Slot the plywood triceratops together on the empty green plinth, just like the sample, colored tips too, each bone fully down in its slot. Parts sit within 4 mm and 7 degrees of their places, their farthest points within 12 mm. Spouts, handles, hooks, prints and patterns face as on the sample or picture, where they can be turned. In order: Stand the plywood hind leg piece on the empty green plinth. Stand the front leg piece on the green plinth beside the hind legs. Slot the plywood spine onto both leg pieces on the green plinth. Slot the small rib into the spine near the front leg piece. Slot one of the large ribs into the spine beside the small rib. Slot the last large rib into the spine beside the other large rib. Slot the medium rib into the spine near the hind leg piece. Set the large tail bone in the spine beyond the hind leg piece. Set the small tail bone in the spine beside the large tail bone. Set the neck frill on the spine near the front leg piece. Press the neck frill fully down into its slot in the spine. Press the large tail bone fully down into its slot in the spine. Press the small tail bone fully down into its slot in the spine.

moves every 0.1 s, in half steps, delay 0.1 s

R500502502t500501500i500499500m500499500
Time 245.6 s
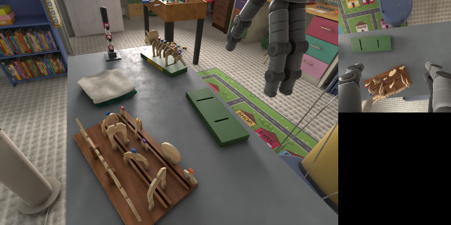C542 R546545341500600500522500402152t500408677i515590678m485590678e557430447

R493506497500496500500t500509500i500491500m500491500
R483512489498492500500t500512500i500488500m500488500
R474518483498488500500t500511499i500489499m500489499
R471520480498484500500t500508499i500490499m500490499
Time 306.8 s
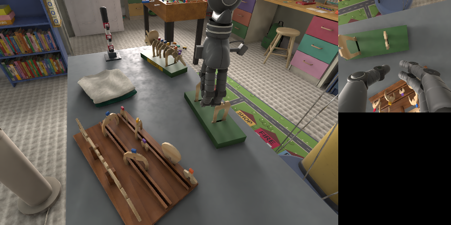C542 R527586362500600493504493400022t500477677i515521678m485521678e546461466

R401510453500536502500
R399510451498536502500e483520434
R399512451498538502500e484522432
R399512453498538502500e485524427
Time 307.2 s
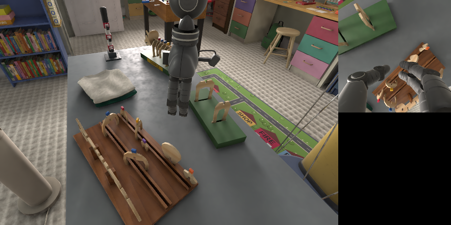C542 R506587352499600494478494403022t500477677i515521678m485521678e542466452

R401514453498536502500e486528423
R399514451498536502500e489528418
R401514451498536502500
R401516453498536502500
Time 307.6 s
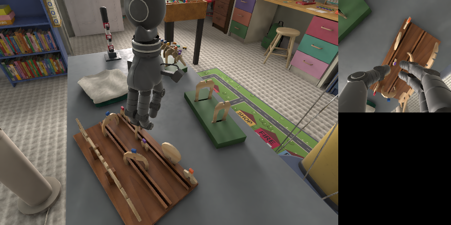C542 R485590342498600494453494412022t500477677i515521678m485521678e540472435

R403518454498534502500
R417520462500530502500
R431520467501526504500
R440524473499522504500e507536423
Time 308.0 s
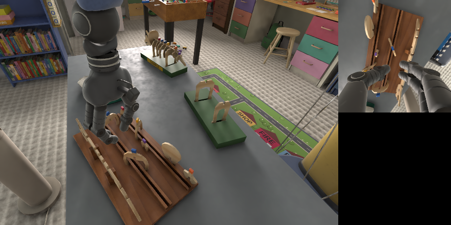C542 R467593332498600494433494426022t500477677i515521678m485521678e540482415

R448528477499520504500e510534426
R461536484501514504500
R477538491500508502500
R492530500
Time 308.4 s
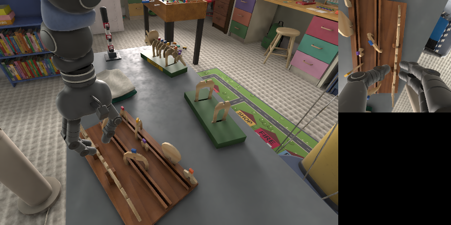C542 R457599327496600495425494434022t500477677i515521678m485521678e542490401

hold
hold
hold
hold
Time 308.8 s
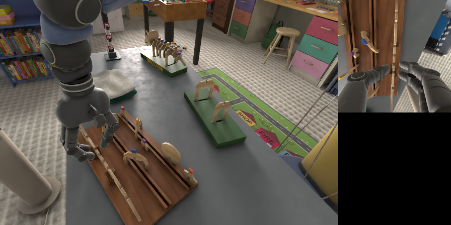C542 R456601327496600495424493435022t500477677i515521678m485521678e542491401

hold
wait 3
R503498503
hold
hold
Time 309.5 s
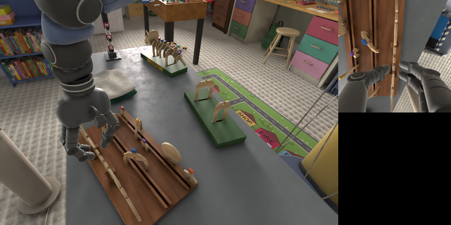C542 R456601327495600495424493435022t500477677i515521678m485521678e542490402

hold
R502514502
R504526501t500504500i500496500m500496500
R504534501t500504499i500497499m500497499
R500534502500500500500t500503500i500497500m500497500
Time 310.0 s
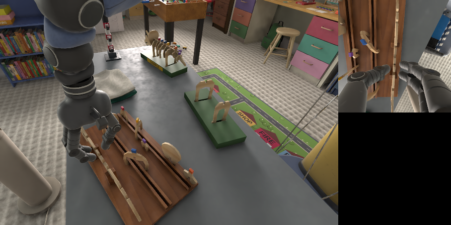C542 R457605327496600495424493435018t500479677i515520678m485520678e542493401

R500530502t500504499i500497499m500497499
R500524502t500508497i500494498m500494498
R501514504t500502500i500499500m500499500
Rt500497501i500501501m500501501
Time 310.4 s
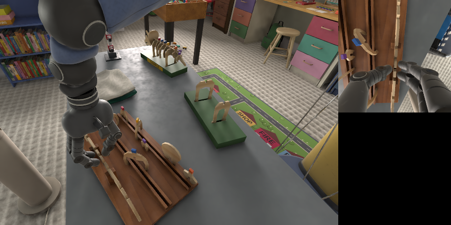C542 R457611327496600495424494435007t500485675i515515677m485515677e542497400

hold
R502498502
Rt500504500i500496500m500496500
Rt500504500
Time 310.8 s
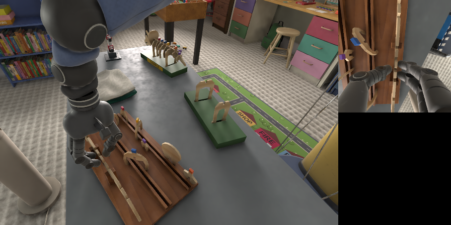C542 R457611327496600495424493435013t500481676i515517678m485517678e542497401

Rt500504500i500495500m500495500
Rt500504500i500496500m500496500
Rt500504500i500495500m500500501
Rt500501500i500501500m500501500
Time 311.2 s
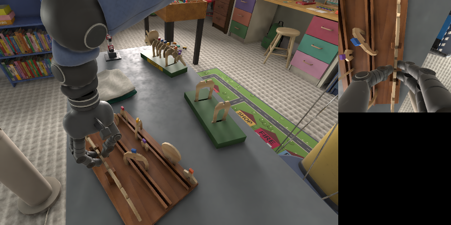C542 R457611327496600495424493435004t500486676i515513678m485513678e542497401

Rt500504498i500496498m500495498
Rt500509496i500492496m500490496
Rt500513494i500488495m500488495
hold
Ri500489496
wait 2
R500478502t500518491i500484493m500485494
